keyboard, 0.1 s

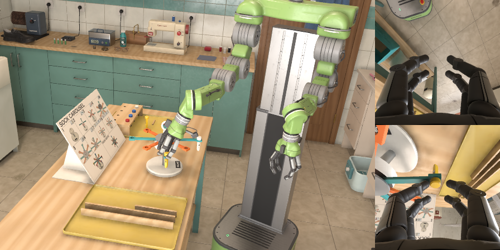R -46 775 1379, -42 91 -4, 8 0 -100, 32, tips 18 -23 145, 18 25 146, -18 22 146, -18 -22 146. L 439 808 1322, 0 100 0, 69 0 -72, 35, tips 18 26 147, 18 -25 147, -18 -26 147, -18 26 147. Base. Camera 1809, 3 43 90, 100 -7 0

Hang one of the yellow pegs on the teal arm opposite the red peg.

R> r10 w1 z11 ring 0 -2 1
